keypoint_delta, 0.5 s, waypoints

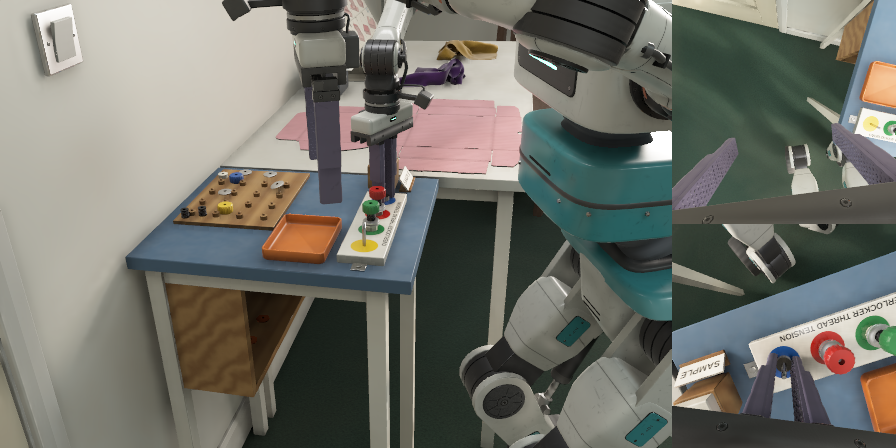R 68 530 1183, 0 100 0, -66 0 -75, 19. L -27 303 754, 0 100 0, -12 0 99, 128. Base. Camera 561, -2 45 89, 100 4 0

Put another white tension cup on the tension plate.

R500500500509501511489500489 L500500499501500501501500501 B500500499
